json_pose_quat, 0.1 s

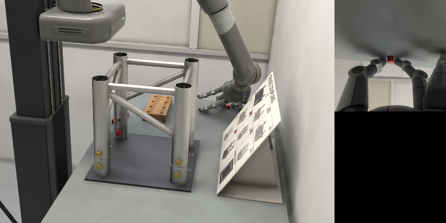R 545 450 23, -18 65 -74, -97 -26 1, 20, tips 0 -22 176, 30 125 157, 0 21 178, -30 125 157. Base. Camera 512 -1360 775, -12 91 -41, 99 14 4
{"arm": {"position": [0.545, 0.450, 0.023], "rotation": [0.214, -0.738, 0.571, 0.289], "gripper": 0.020, "thumb": [0.000, -0.022, 0.176], "index": [0.030, 0.125, 0.157], "middle": [0.000, 0.021, 0.178], "ring": [-0.030, 0.125, 0.157]}, "base": [0.000, 0.000, 0.000]}

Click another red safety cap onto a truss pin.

{"arm": {"position": [0.544, 0.450, 0.020], "rotation": [0.212, -0.738, 0.572, 0.289], "gripper": 0.002, "thumb": [0.000, -0.019, 0.176], "middle": [0.000, 0.017, 0.178]}}
